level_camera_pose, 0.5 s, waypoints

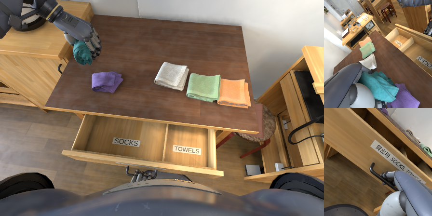R -103 723 7, 2 99 15, 12 -15 98, 96, tips 15 -12 123, 22 117 119, 4 107 126, -13 110 121, -34 117 93. L -263 415 438, 0 100 0, -98 0 21, 22, tips 15 -26 125, 21 -63 125, 4 -63 125, -13 -58 122, -28 -59 109. Base. Head 0 62. Camera 1397, 0 88 47, 100 0 0
R474681252502599515512485598096t500500500i500500500m500500500r500500500l500500500 L434604359500600500402500521022t500500500i500500500m500500500r500500500l500500500 B500500500 E500500

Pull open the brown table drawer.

R474681248502599514513486598096i500497502m501496498r501486504l500501499 L434603359500600500402500521020t499498499i500501500r500501500l500499500
